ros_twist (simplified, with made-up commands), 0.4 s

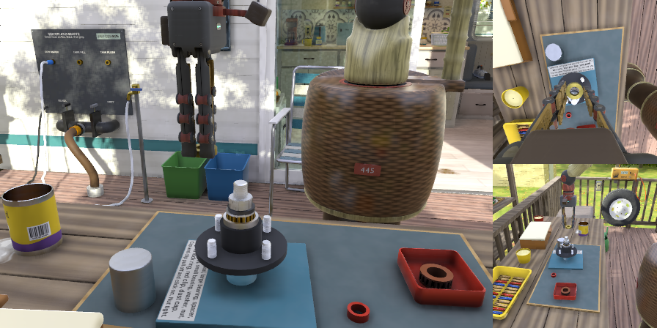R 633 -239 245, 0 0 -100, -100 -8 0, 36. Camera 1137 -26 400, -90 -27 -34, -28 96 -1

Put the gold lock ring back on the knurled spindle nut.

twist: {linear: {x: -0.001, y: 0.115, z: -0.062}, angular: {x: -0.02, y: 0.01, z: 0.50}}
gripper: {position: 0.032}
